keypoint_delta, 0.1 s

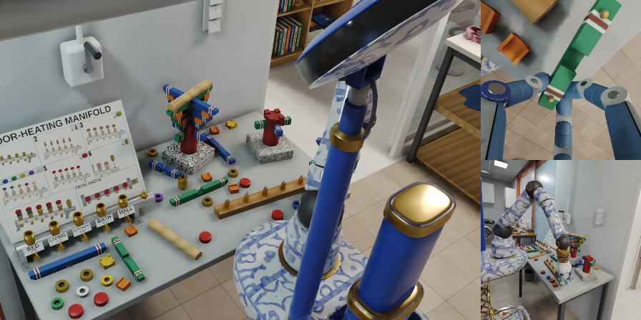R 412 1164 1342, -13 99 10, 65 0 76, 11, tips 0 -20 147, 5 8 143, -6 8 143. Base. Camera 1964, 6 64 76, 100 -9 0

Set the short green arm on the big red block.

R500496500507501508493500492t500519491i488488491m512488491
